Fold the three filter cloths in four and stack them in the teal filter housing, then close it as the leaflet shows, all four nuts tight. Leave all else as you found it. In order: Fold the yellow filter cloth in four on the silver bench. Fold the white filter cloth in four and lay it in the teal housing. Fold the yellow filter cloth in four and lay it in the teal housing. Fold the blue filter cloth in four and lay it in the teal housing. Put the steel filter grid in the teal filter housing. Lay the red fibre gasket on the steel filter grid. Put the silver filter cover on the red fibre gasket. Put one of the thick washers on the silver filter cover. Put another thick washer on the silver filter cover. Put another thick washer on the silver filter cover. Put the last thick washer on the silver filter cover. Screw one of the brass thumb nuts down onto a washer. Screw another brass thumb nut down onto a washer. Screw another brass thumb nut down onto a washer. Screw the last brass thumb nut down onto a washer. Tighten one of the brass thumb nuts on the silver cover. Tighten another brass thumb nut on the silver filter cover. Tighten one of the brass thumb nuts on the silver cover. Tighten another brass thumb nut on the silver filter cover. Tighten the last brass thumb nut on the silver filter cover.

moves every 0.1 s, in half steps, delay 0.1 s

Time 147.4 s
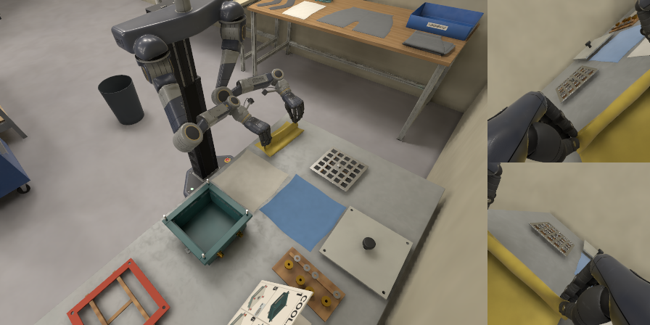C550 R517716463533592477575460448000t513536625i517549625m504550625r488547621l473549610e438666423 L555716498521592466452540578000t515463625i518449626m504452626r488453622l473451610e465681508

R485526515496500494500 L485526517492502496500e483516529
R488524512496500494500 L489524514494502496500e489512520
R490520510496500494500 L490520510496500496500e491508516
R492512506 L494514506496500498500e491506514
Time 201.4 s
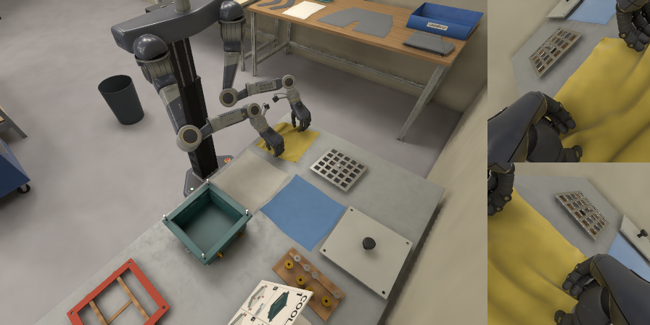C550 R526727458500600500586500449029t514523624i521567625m504566625r487563622l472567609e437672428 L559727495500600500445500583023t515473625i521435626m504435625r488435621l472434609e473691520

Rt501505500i500496500m500496500r500494500l500495500 L498506502t500494500i500506500m500505500r500505500l500505500
R498506500t500505500i500496500m500496500r500494500l501495500 Lt500494500i500506500m500505500r500505500l500505500
Rt500505500i500496500m500496500r500494500l501495500 Lt500494500i500506500m500505500r500505500l501505500
R500506500t500505500i500496500m500496500r500494500l500495500 Lt501494500i500506500m500505500r500505500l501505500
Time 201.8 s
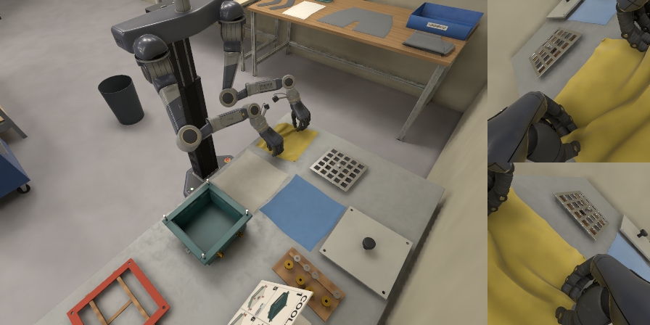C550 R526727458500600500586500449019t515528624i521562625m504561625r487555622l472560609e437672428 L559726495500600500445500583010t514466625i521442626m504441626r487441622l472440609e473691520

R500506500500500500500t500505500i500496500m500496500r500494500l500495500 Lt501494500i500506500m500506500r500505500l500505500
Rt500505500i500495500m500496500r500494499l500495500 Lt501493499i500507499m500506499r500505500l500505500
Rt501506500i500495500m500496500l500495500 Lt500492499i500507498m500506499r500505500l500505500
Rt501506500i500495500m500496500l500495500 L500504502t500496499m500506499r500505500l500505500
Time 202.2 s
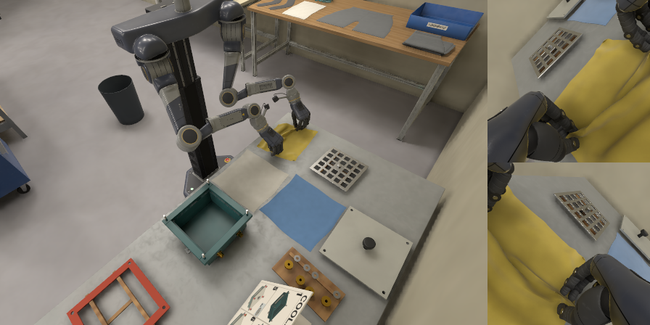C550 R526727458500600500586500449008t514533624i521557625m504556625r487548622l472554609e437672428 L559726495500600500445500583000t515462625i521447626m504447626r487448622l472446609e473691520

Rt500506500i500495500m500496500l500496500 Li500503499m500506499r500505500l500504500
Rt500505500i500494500m500495500 L500506502t501488496i499507498m501503498
Rt500506500i500494499m500495500 Lt502479493i499511496m501504497
Rt500502499i500494498m500495500 Lt503473489i498515494m501506496
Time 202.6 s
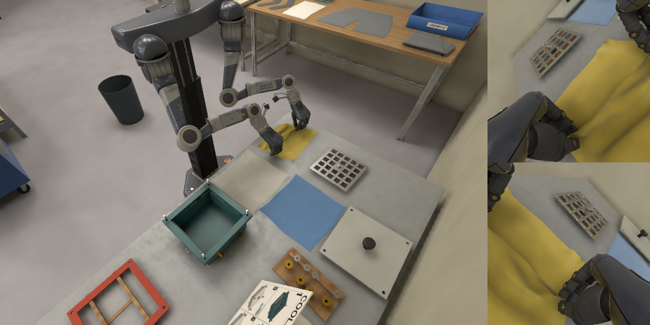C550 R526726458500600500586500449000t515537625i521553626m504552626r487547621l472549609e437672428 L559726495500600500445500584000t515462625i521448626m504449626r487453622l472451609e473691520

R498506502t501507498m500498499
Rt501516495i499491497m500496498 L500506502i499515494
Rt502524491i498487495m501495497
Rt503527490i498485494m501493497 L500508504
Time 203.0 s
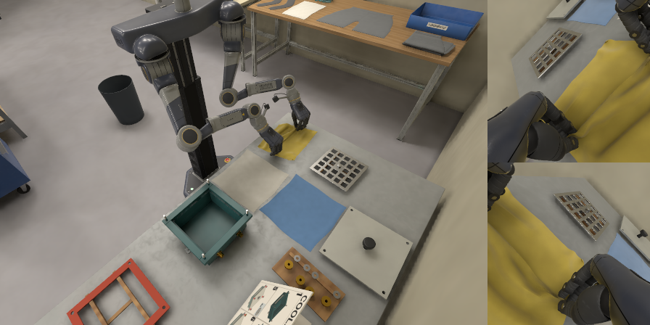C550 R526726458500600500586500449000t515538625i521552626m504551626r487547621l472549609e437672428 L559726495500600500445500583000t514461625i519447626m504449626r487453622l472451609e473691520

hold
R498508500 L498506502
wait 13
R496502500 L500500502
R498494500 L500494500
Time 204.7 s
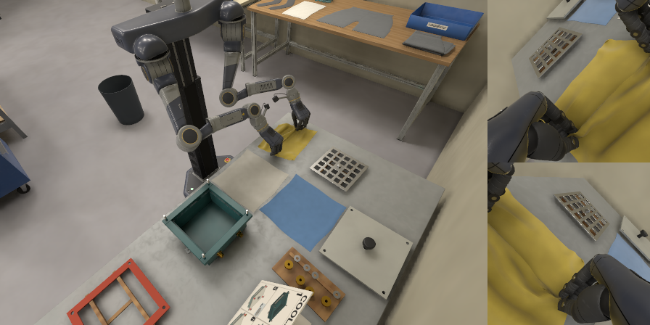C550 R526726458500600500586500449000t515538626i521552626m504550626r487547621l472549609e437672428 L559726495500600500445500583000t514461625i520447626m504449626r487453622l472451609e473691520

R498480500 L500480498
R498468500498500498500 L498466498498500498500
R498462500 L498460498
R498462502500500498500 L498464498
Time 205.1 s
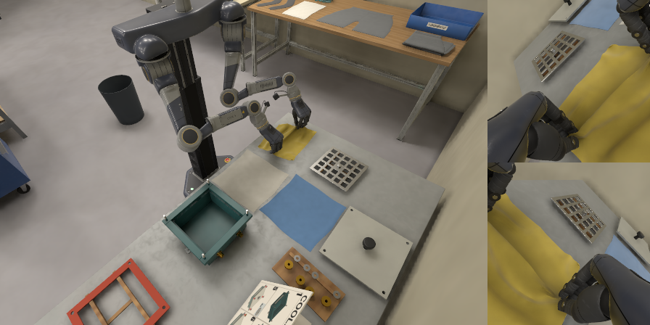C550 R526722458501600499586499449000t515538626i521553626m504550626r487547621l472549609e437671427 L560722495501600499445501584000t514461625i520447626m504449625r487453622l472451609e474691519

R500472500500500498500 L500474498498500500500
R500482500e506488494 L500482500
L498490500
hold
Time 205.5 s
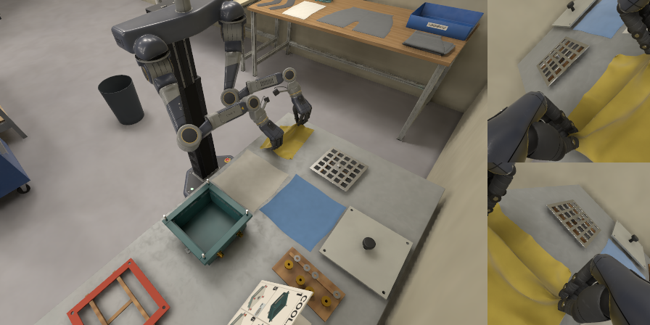C550 R526716458502600499586498449000t515538626i521553626m504550626r487547621l472549609e438669426 L560716494501600498445502584000t514461625i520447626m504449625r487453622l472451609e476690517

R498500502
hold
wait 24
R500490500 L502490500
R502480498498500498500 L504480498498500498500
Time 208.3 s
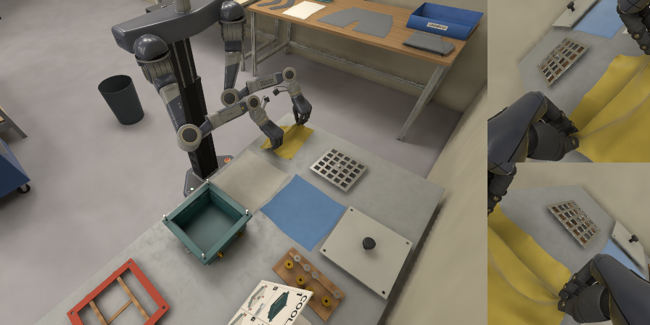C550 R526716458502600499586498449000t515538626i521553626m504550626r487547621l472549609e438669426 L560716494501600498445502584000t514461625i520447626m504449625r487453622l472451609e476690517

R504470494 L506470496e511488480
R506462492498500496500 L508464492498500498500e517484473
R510458490498500496500 L514458489496500496500e521482473
R511460486498500496500 L516458487
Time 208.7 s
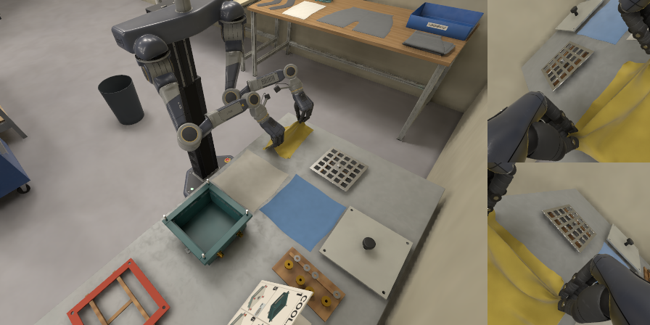C550 R528710456503600498586496449000t515538626i521553626m504550626r487547621l472549609e439666424 L561711493502600497445503583000t514461625i520447626m504449625r487453622l472451609e478687513

R513462483498500496500 L518462487496500498500
R515466483498500496500 L517466485496500498500
R519468481498500496500 L519468483496500496500
R521472479498500496500 L523472479496500496500
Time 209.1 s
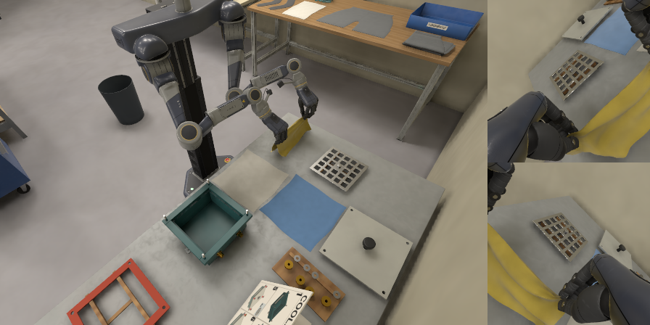C550 R531702453506600496586493449000t515538626i521553626m504550626r487547621l472549609e441663423 L565702489503600494445507583000t514461625i520447626m504449625r487453622l472451609e483684508

R523474477498500496500e510480494 L525474477496500498500
R525474475498500496500e510478494 L527474475496500498500
R527476471498500496500e510482496 L531476473496500496500
R529480471498500496500e510484498 L533480471
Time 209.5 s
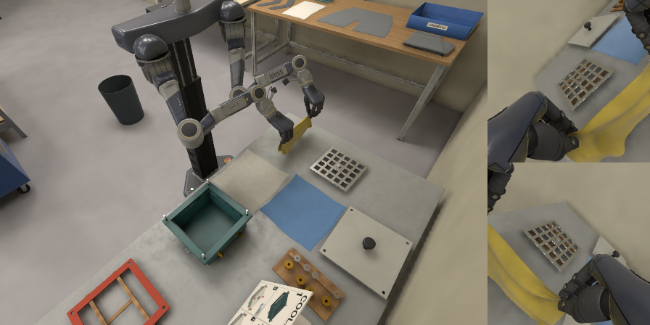C550 R536697447509599495585490449000t515538626i521553626m504550626r487547621l472549609e443659422 L571697484505599491446510583000t514461625i520447626m504449625r487453622l472451609e488679503

R529484471498500496500 L531484473498500496500
R527486473498500496500 L527486475496500496500
R521492479 L521492479
R513494485498500498500 L515494485
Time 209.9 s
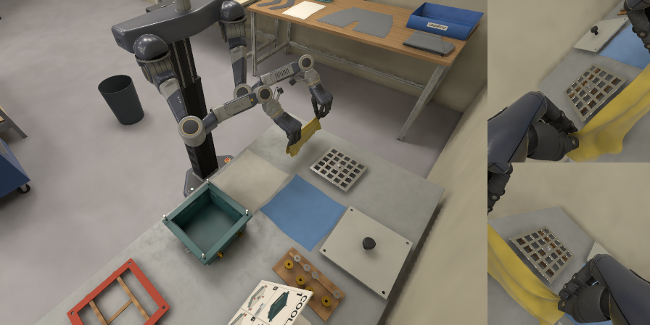C550 R543693441511599494585487449000t515538626i521553626m504550626r487547621l472549609e445656421 L578693477507599489446513583000t514461625i520447626m504449625r487453622l472451609e493675500

R506496492 L508496494
hold
L498498502
hold
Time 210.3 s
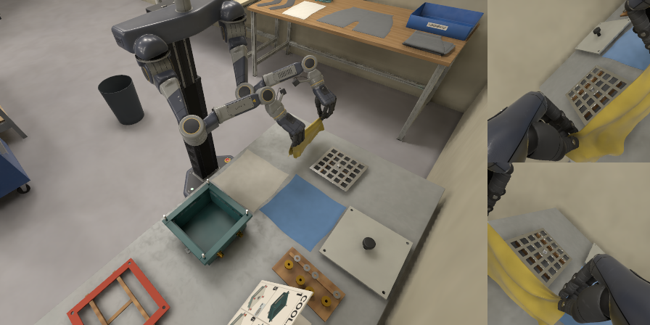C550 R545692438512599493585486449000t515538626i521553626m504550626r487547621l472549609e446655422 L581693475507599489446513583000t514461625i520447626m504449625r487453622l472451609e495674500

hold
hold
hold
hold
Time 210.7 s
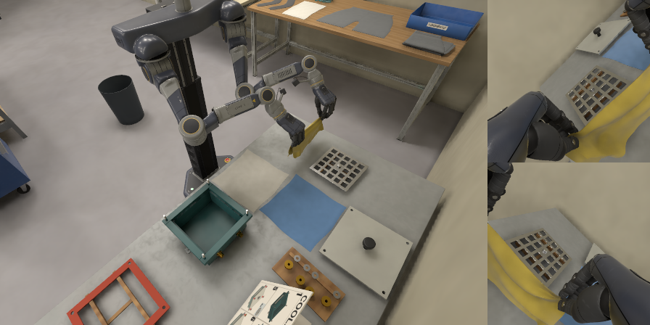C550 R545692438512599493585486449000t515538626i521553626m504550626r487547621l472549609e445656422 L581693475507599489446514583000t514461625i520447626m504449625r487453622l472451609e495674500

hold
hold
hold
hold
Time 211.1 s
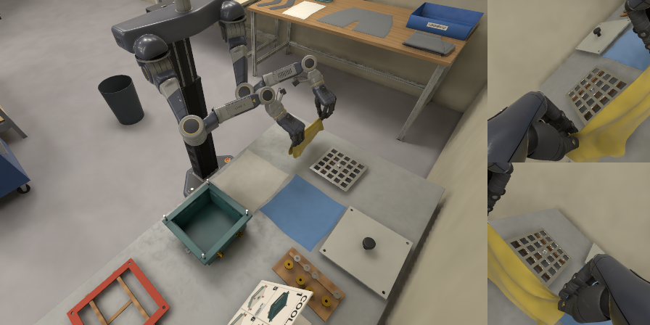C550 R545693438512599493585486449000t515538626i521553626m504550626r487547621l472549609e445656422 L581693475507599489446514583000t514461625i520447626m504449625r487453622l472451609e495674500

R496506504 L496506504498500500500
R492512508498500498500 L492512508498500498500e490506500
R486520513 L486518513498500498500
R483526515498500496500 L483524515496500498500
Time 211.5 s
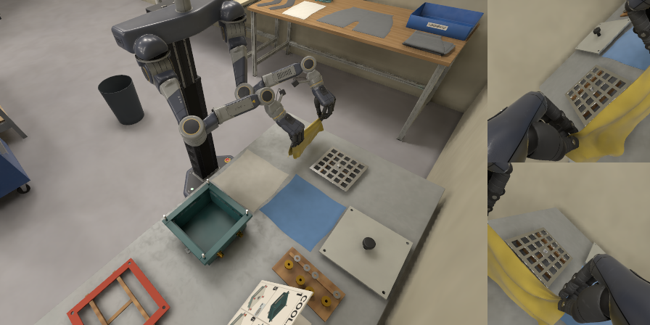C550 R545694439512599492585485449000t515538626i521553626m504550626r487547621l472549609e445657422 L580694476508599488446515583000t514461625i520447626m504449625r487453622l472451609e494675500

R481530517498500494500e484518501 L481530519496500496500
R479532519498500494500 L479534519496500496500
R477532521496500496500 L479534521496500496500
R477532523496500496500 L477532523494500498500
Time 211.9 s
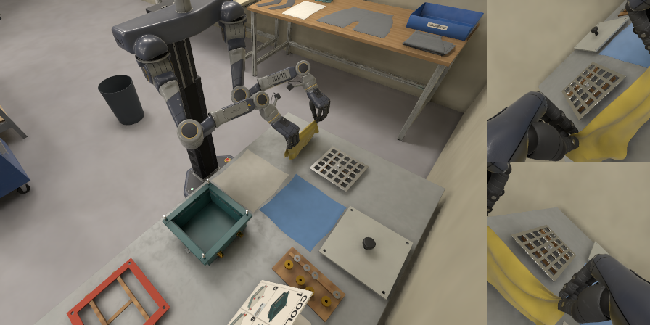C550 R541700442516598491584482450000t515538626i521553626m504550626r487547621l472549609e441661422 L576701479510598485446518582000t514461625i520447626m504449625r487453622l472451609e488680504

R475532521496500494500 L477530523494500496500
R475530521498500494500 L475530523494500496500
R475530523498500494500 L475530523494500496500e467520529
R475530523496500494500 L475530525494500496500
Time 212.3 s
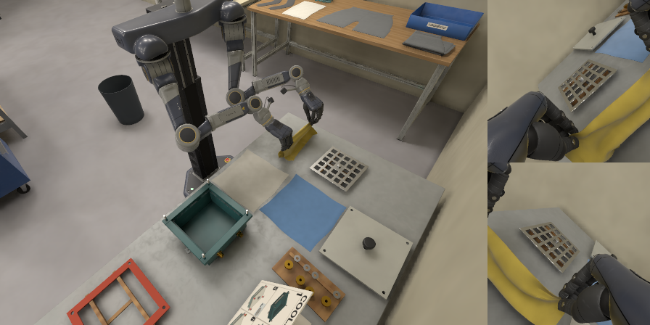C550 R537708447520597488584477450000t515539626i521553626m504550626r487547621l472549609e437668424 L572708484513597481447523581000t514461625i520447626m504449625r487453622l472451609e481687511

R473530525496500494500 L475530525494500496500
R473528525496500494500e480522509 L475530525494500496500
R473528525496500492500e480520509 L473528525494500496500
R473528525496500492500 L473528525494500496500
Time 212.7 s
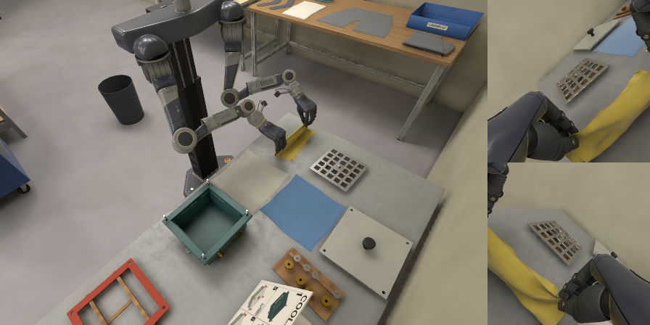C550 R531714452524596486582472451000t515539626i521553626m504550626r487547621l472549609e432673426 L567714489516596476447529580000t514461625i520447626m504449625r487453622l472451609e474691519

R473526525496500492500 L473526527494500496500
R471524525496500494500 L471524527492500494500
R471522527496500494500 L471522527492500494500
R471520529496500492500 L471520529494500496500
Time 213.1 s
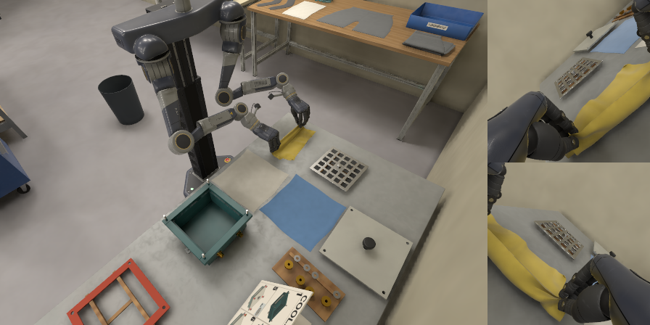C550 R527719457529594483581466452000t515539625i521553626m504550626r487547621l472549609e427678429 L562719493519594472448534579000t514461625i520447626m504449625r487453622l472451609e465692525

R471516527496500492500e484512511 L471518529494500496500
R473512523496500494500 L473514525494500496500
R479508519496500494500 L479510519496500498500
R485506515 L485506515498500498500
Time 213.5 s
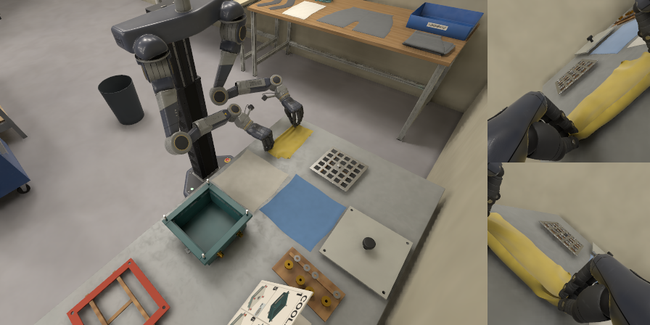C550 R520724463535591479579460453000t515539625i521553626m504550626r487547621l472549609e423682432 L555724500523591466450541576000t514461625i520447626m504449625r487453622l472451609e459689523

R492504508
hold
hold
L498500502
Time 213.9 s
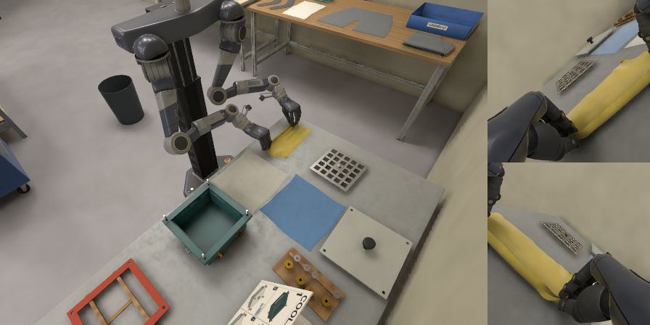C550 R518725465536591479578458454000t515539625i521553626m504550626r487547621l472549609e422683433 L553725501524591465450542576000t514461625i520447626m504449625r487453622l472451609e458688522

hold
Rr500501500 Lt503475490m501506497r500499500
R498496500t501515494i500493497m500501498r500507501l499506501 L500496502t502485494i500506497m500499499r499493501l498494501
R498492502t500495498i501510500m499513500r500515501l498516501 L500492502t501505498i501488501m500486500r499483501l498484502
R496488502t500481499i500515499m499525501r499523501l499523501 L498488502t501519499i501480499m500478500r500472501l499477501
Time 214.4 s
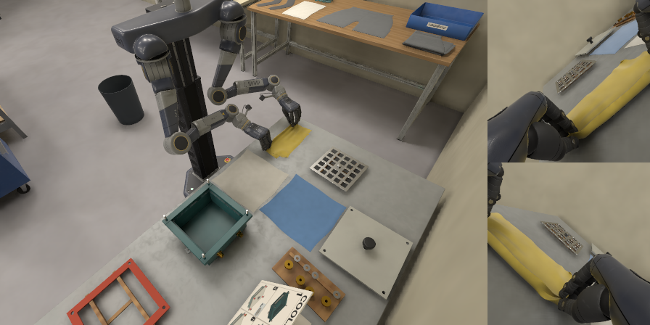C550 R518724464536591479578458454000t515539625i521554626m504552625r487551622l471553610e422683433 L554724501523591465450542576000t514460625i521446626m504447625r487449622l471448610e458688522

R496486504t500477500i500520500m500521500r500522500l501521499 L496486502t500524500i500480500m500483500r500481500l502479499
R496484502t500483500i500516499r501513499 L496484502t500517501i500487499m500488500r501491499
R498482502t500494500i500508500r501506499l502506499 L496482504500502502500t500506500r501496499l502494499
R498482502 L498480504
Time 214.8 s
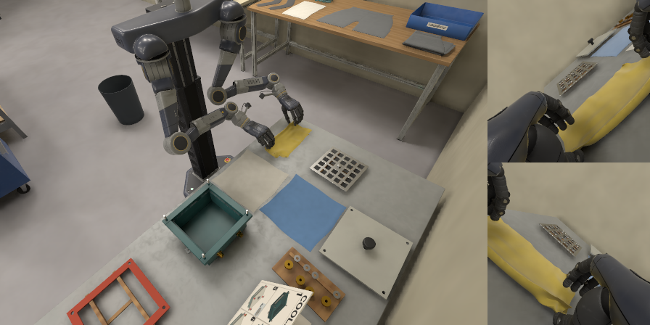C550 R518721465536591479578458454041t515518624i521574625m504575625r487574622l472576609e422682433 L553721502523591465450542576041t515481624i521426626m504426625r487427622l472424610e458688522

R496482502502500502500 L498482504502500502500
R496480502502500506500 L498482502504500502500
R498480500502500506500 L498480502506500504500
R498480500504500506500 L500480502506500504500
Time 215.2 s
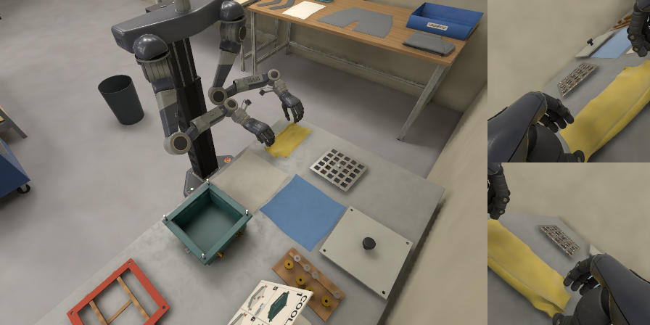C550 R517717465534592480579461453042t515518624i521575626m504575625r487575621l473577609e422682432 L553717502521592467450539577042t515482624i521425626m504425625r488424622l473423610e458688522

R498480498504500506500e510490492 L502480504506500504500
R498482500504500508500 L502482504506500506500
R496482498504500510500 L502482504508500506500
R496482498504500510500 L502482502508500506500
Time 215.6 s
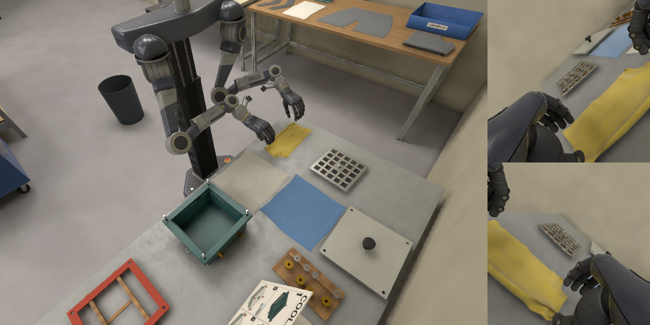C550 R517713465529594483581467452042t515518624i521575626m504575625r487575621l473577609e424680431 L553713503518594472448533579042t515482624i521425626m504425625r488424622l473423610e461690524

R498484500504500508500 L500484502508500506500
R498486500504500506500 L500488502506500504500
R498490500504500504500 L500490502504500502500
R498494500
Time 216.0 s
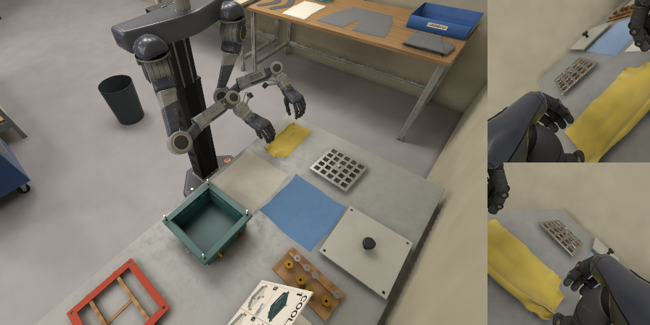C550 R516710464523596486583473451042t515518624i521575626m504575625r487575621l473577609e426679430 L554711503514596477447527581042t515482624i521425626m504425625r488424622l473423610e464693527

hold
hold
hold
R491496486500500504500t500503500i500497500m500499500r500497500l500497500
R483490471502502506500t500510499i500494499m500498500
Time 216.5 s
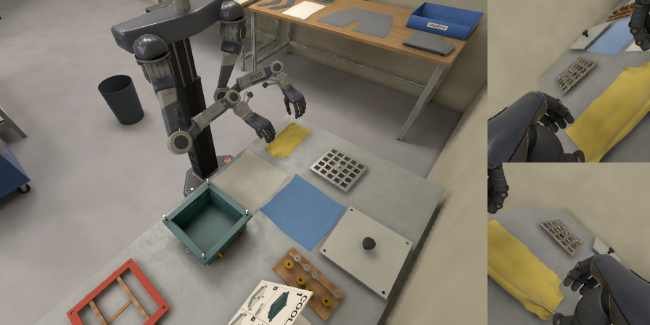C550 R516710464523596487583474450042t515518624i521575626m504575625r487575621l473577609e426679430 L554710503514596478447526581042t515482624i521425626m504425625r488424622l473423610e464693528

R474486455504504506500t500504500i500497500m500499500e467484475
R468484441506504508500t500510498i500494499m500496499
R461484429506504510500t500497500i500501500m500498500
R457486424506504512500i500502500
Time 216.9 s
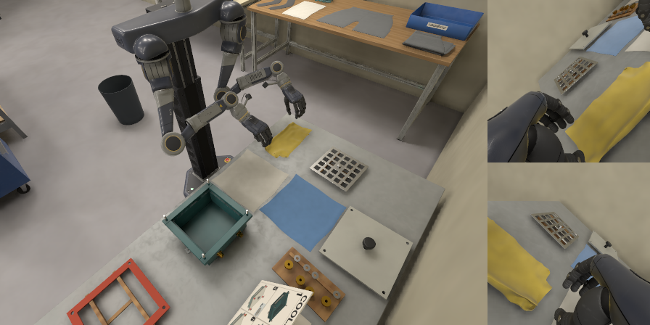C550 R512708457519598489583478448033t515525624i521571625m504574625r487573621l473575609e419676425 L554710503514596478447526581042t515482624i521425626m504425625r488424622l473423610e464693528

R453488422506504512500e435468473
R453490422504502510500e433466477
R453496422504502508500e431466483
R451500420504502508500
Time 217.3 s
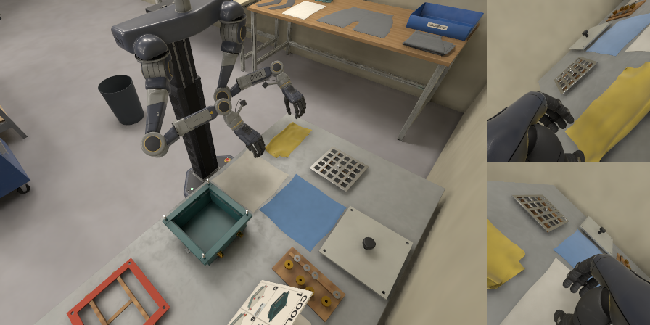C550 R501705438510599494583489445035t515522624i521572625m504572625r487572621l473575609e404670420 L554710503514596478447526581042t515482624i521425626m504425625r488424622l473423610e464693528

R447504416504500508500
R442506412504500508500
R443512414504500508500e434464503
R447516420504500506500e444466504
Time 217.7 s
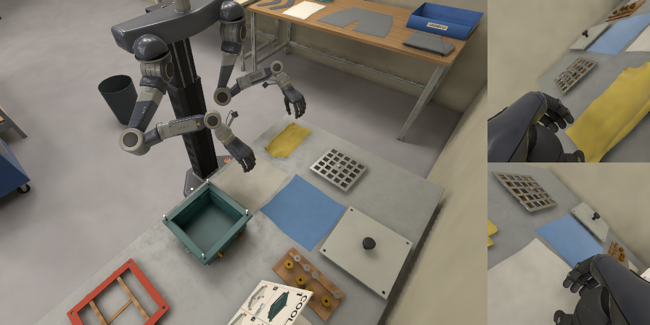C550 R489706419504600497583495445035t515522624i521572625m504572625r487572621l473575609e388663419 L554710503514596478447526581042t515482624i521425626m504425625r488424622l473423610e464693528

R455522434e458478508
R466528449502500502500e472492509
R479542465e486506511
R487554478
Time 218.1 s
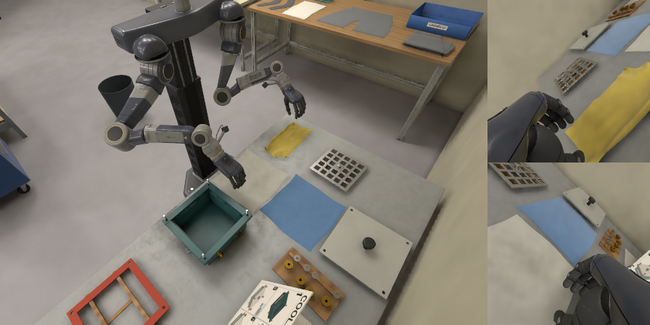C550 R479711404501600500583499445035t515522624i521572625m504572625r487572621l473575609e378658421 L554710503514596478447526581042t515482624i521425626m504425625r488424622l473423610e464693528

R494554490
R498544496
R500524500
R500506502
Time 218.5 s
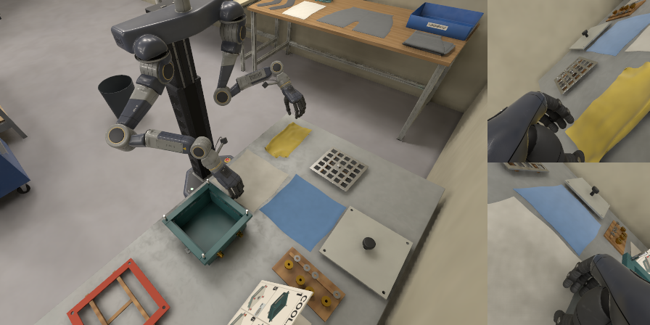C550 R477723400500600500583500445035t515522624i521572625m504572625r487572621l473575609e377663424 L554710503514596478447526581042t515482624i521425626m504425625r488424622l473423610e464693528

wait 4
R500498504
hold
hold
hold
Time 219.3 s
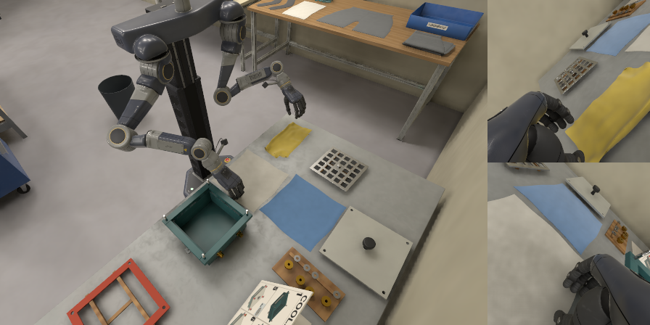C550 R478723400501600500583500445035t515522624i521572625m504572625r487572621l473575609e377663424 L554710503514596478447526581042t515482624i521425626m504425625r488424622l473423610e464693528

R500498502
L498498500500500502500
L498496492
L499496486498500502500
L497494478496502504500
L497492472496502506500
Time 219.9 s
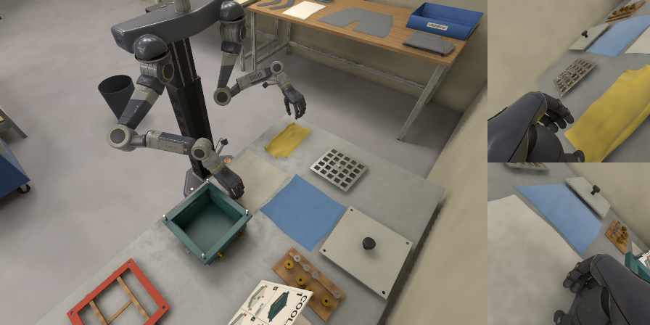C550 R478723400500600500583500445035t515522624i521572625m504572625r487572621l473575609e377663424 L553710501513597478447526581042t515482624i521425626m504425625r488424622l473423610e465693528

L495490468496504506500
L492488462494504506500
L492486456494504506500e510502500
L490484450494504506500e512504502
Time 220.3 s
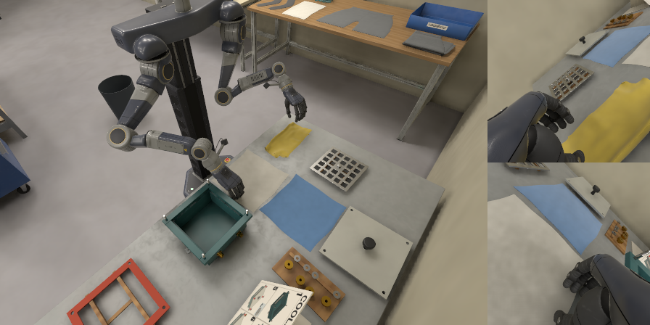C550 R478723400500600500583500445035t515522624i521572625m504572625r487572621l473575609e377663424 L552708493508596474448526581042t515482624i521425626m504425625r488424622l473423610e467693527

L488482448496504508500e514504499
L486480445496506508500e516502497
L482480443496506508500e518502499
L478480443498504508500e518502499
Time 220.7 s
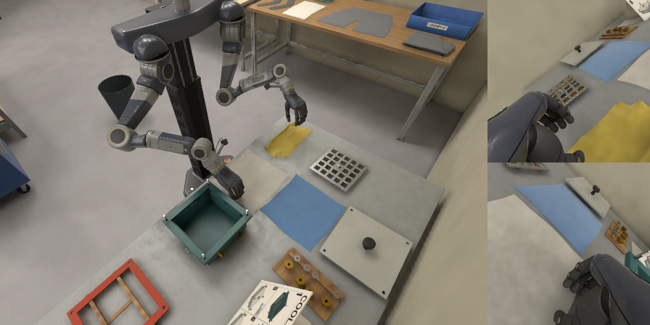C550 R478723400501600500583500445035t515522624i521572625m504572625r487572621l473575609e377663424 L549704481501596472449525583042t515482624i521425626m504425625r488424622l473423610e470694527

L476480443500504508500e520502499
L474480441500506508500e522502499
L472482443500504508500e522502499
L468484445502504508500e522502499
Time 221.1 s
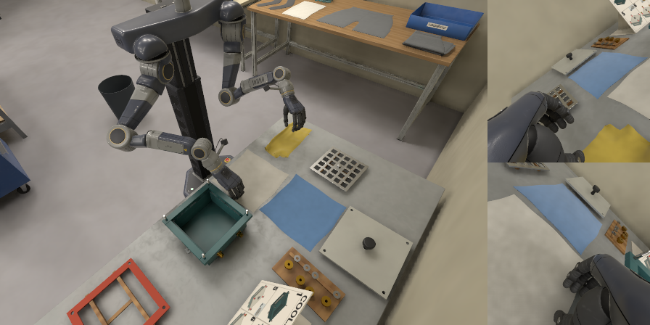C550 R478723400501600500583500445035t515522624i521572625m504572625r487572621l473575609e377663424 L544700468494596472451521585042t515482624i521425626m504425625r488424622l473423610e474695527

L466486447504504506500e524502501
L464488451506502504500e524504503
L462492455508500504500e524504503
L462496459508500502500e524502503
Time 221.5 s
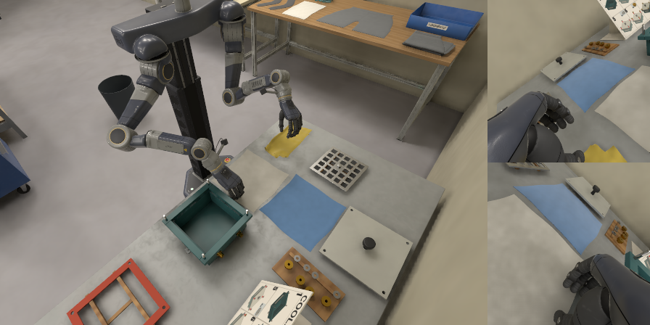C550 R478723400500600500583500445035t515522624i521572625m504572625r487572621l473575609e377663424 L537697457489596476452516586042t515482624i521425626m504425625r488424622l473423610e479695527

L465500463508500500500e524502503
L463504467508500500500e524502503
L463506471510498500500e524500503
L465508477510498498500e524500503
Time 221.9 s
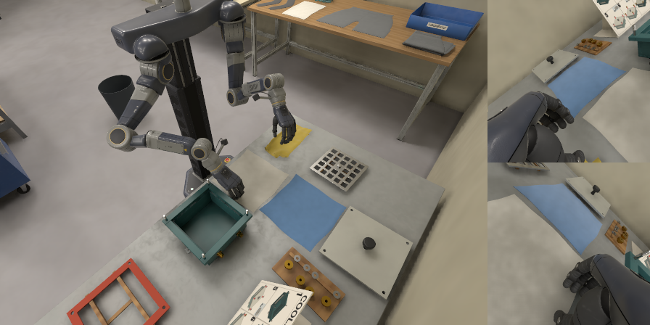C550 R478723400500600500583500445035t515522624i521572625m504572625r487572621l473575609e377663424 L528697447488598483452509587042t515482624i521425626m504425625r488424622l473423610e484696527

L467512481508498496500e524500505
L469514483508496496500e522500505
L471516487508496496500e522500503
L474518491508496496500e520500503
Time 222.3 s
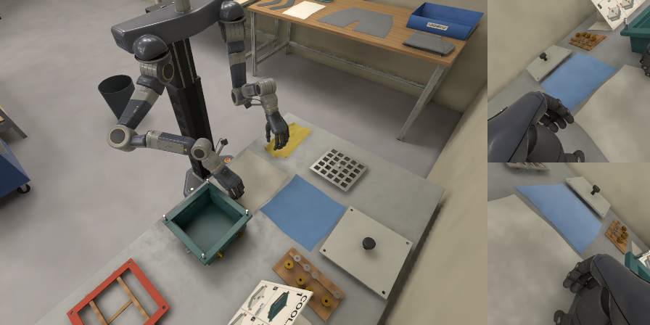C550 R478723400500600500583500445035t515522624i521572625m504572625r487572621l473575609e377663424 L521700442491599490450504587042t515482624i521425626m504425625r488424622l473423610e489696529

L478518495508496494500e518498503
L480516495506496494500e518498503
L482516497506496494500e516498503
L486516499506498496500e514498501
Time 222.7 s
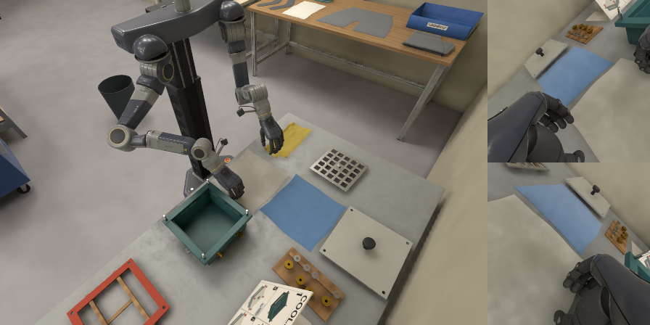C550 R478723400501600500583500445035t515522624i521572625m504572625r487572621l473575609e377663424 L516704441495600496448501585042t515482624i521425626m504425625r488424622l473423610e493696530

L488512500504498496500e510500502
L490510502502498496500e508500502
L492510502502498498500e508500502
L494506502502498498500e506498502
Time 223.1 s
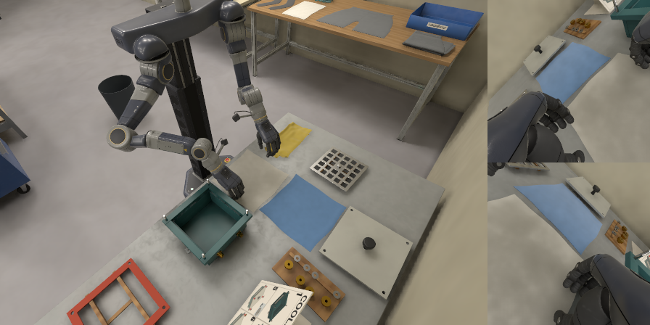C550 R478724400500600500583500445035t515522624i521572625m504572625r487572621l473575609e377663424 L513707440499600499446500584042t515482624i521425626m504425625r488424622l473423610e496696530

L498502502e504498500
hold
hold
hold
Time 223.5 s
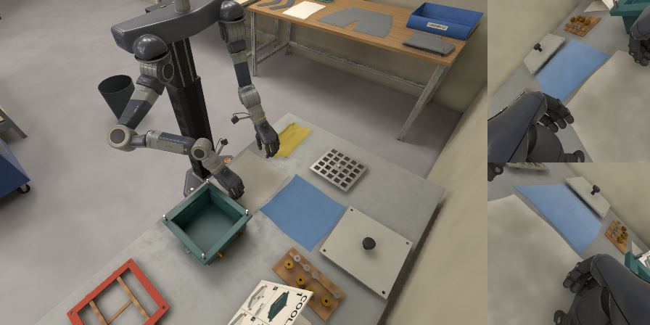C550 R478723400500600500583500445035t515522624i521572625m504572625r487572621l473575609e377663424 L513709440500600500445500584042t515482624i521425626m504425625r488424622l473423610e496695530

hold
hold
L500498504
L500498506
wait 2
L500498502
Lt500497500i500503500m500502500r500503500
L500506500t500495500m500501500l500503500
